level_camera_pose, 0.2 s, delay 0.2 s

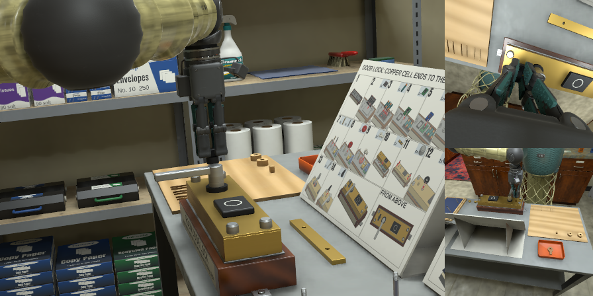R -40 230 1099, 1 100 0, 21 0 -98, 11. Camera 381, -2 21 98, 100 8 0
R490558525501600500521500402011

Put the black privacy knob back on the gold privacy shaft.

R489562523500600500521500402000
